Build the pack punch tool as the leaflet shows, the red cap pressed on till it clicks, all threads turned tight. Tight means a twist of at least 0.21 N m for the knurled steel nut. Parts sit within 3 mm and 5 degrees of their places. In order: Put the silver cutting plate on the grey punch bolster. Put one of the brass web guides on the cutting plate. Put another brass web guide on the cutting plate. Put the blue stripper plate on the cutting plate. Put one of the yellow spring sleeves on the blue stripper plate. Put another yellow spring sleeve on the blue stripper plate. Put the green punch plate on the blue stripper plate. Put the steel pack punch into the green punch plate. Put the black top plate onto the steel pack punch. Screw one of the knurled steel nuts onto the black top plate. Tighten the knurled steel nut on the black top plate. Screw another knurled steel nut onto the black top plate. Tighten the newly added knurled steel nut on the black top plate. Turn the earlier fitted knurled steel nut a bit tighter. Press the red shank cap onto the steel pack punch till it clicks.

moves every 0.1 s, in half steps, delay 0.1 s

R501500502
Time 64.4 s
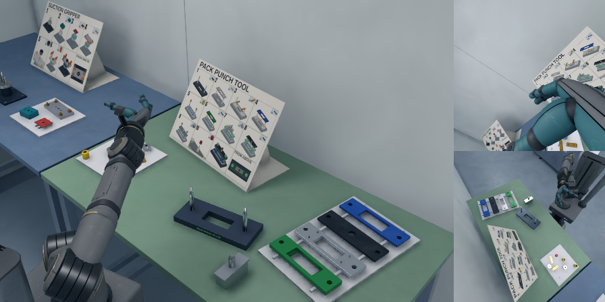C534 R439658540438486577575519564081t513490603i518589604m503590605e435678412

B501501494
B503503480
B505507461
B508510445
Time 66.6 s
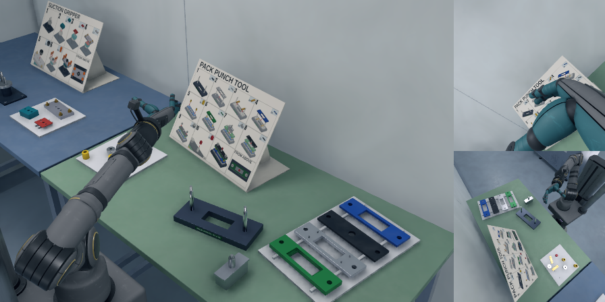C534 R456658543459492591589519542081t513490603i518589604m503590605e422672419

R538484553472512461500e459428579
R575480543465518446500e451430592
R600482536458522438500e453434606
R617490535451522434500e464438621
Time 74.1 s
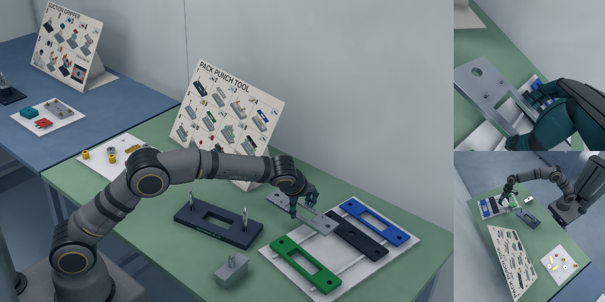C534 R550727518500600500571500571052t513508604i520573605m506572605e460668477

R372456551501482502500
R367462544501480502500
R364468535501482502500
R362476529501482502500
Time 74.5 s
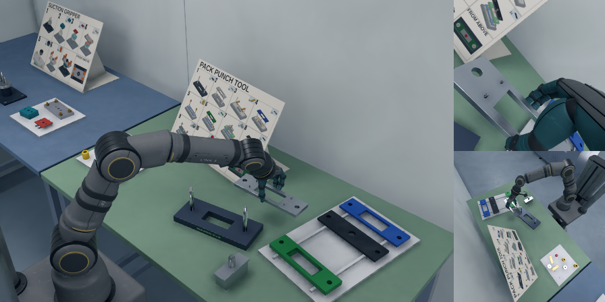C534 R529720526500600500563500578052t513508604i520573605m506572605e445657477

R360484521498482501500
R361492514498482501500
R378508507499484503500
R404522502501488502500
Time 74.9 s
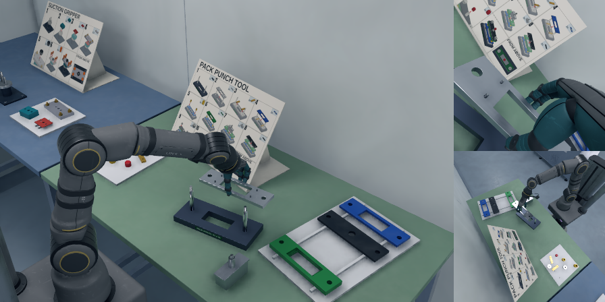C534 R506718530501600500555500584052t513508604i520573605m506572605e428650473

R441524501
hold
hold
hold
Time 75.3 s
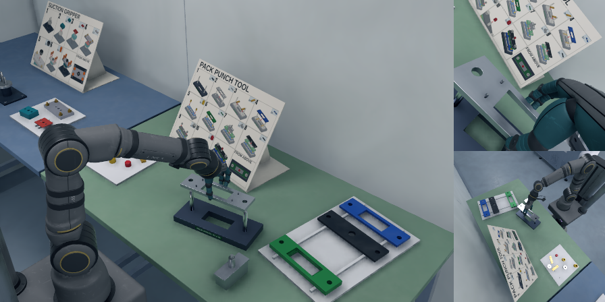C534 R496722530500600500552500586052t513508604i520573605m506572605e420649471

hold
hold
hold
R502494499
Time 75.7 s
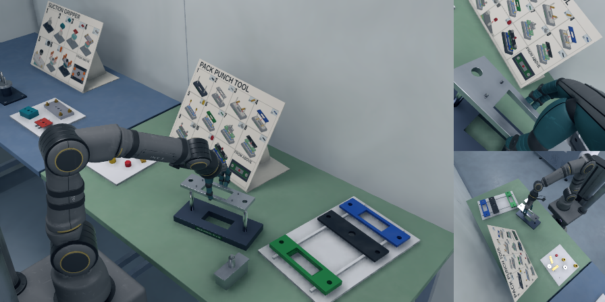C534 R496722530500600500552500586052t513508604i520573605m506572605e420649471

hold
hold
hold
R501498496498498501500
R502500493499496503500
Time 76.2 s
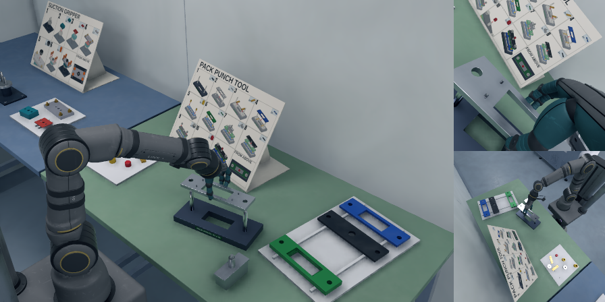C534 R496722530500600500552500586052t513508604i520573605m506572605e420649471

R502504493
R503508497
R500512500498498501500
R500516500
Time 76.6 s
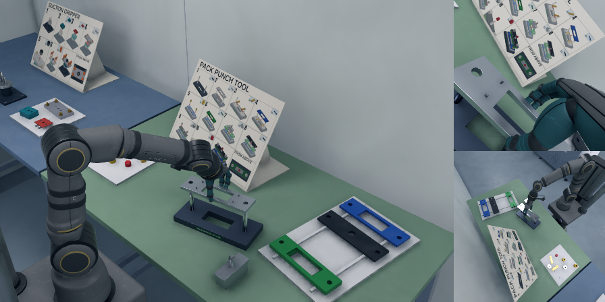C534 R496723529499600500550501587052t513508604i520573605m506572605e421649471

R500516500
R499520498
R500526500
R500536500
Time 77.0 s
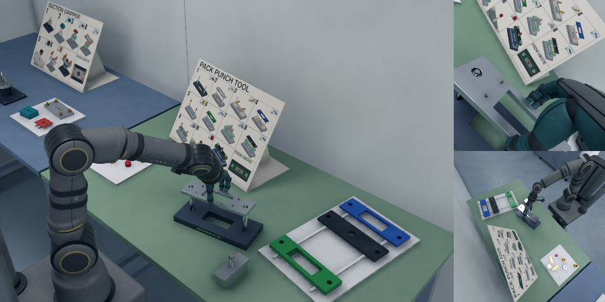C534 R496727529499600499549502587052t513508604i520573605m506572605e422649472

R502542499
R502546499
R502546499
R499546498
